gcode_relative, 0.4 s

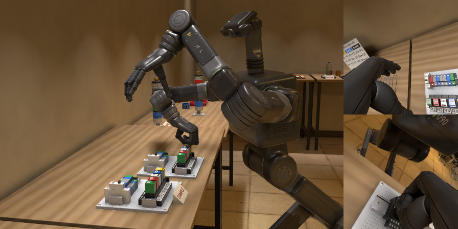R 270 -98 60, -1 2 -100, -89 45 1, 0, tips 21 44 80, 18 46 124, 7 43 75, -10 40 66, -22 39 60. L 487 233 337, 0 0 -100, -100 0 0, 96, tips 15 12 123, 21 -106 124, 4 -106 125, -13 -107 122, -28 -104 102. Base. Camera 688 1307 502, -24 -95 -20, -97 25 -3

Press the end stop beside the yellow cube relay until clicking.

T1 G91 G1 X2.6 Y-1.5 Z3.1
T1 M100 (middle) -0.7 0.3 -1.2
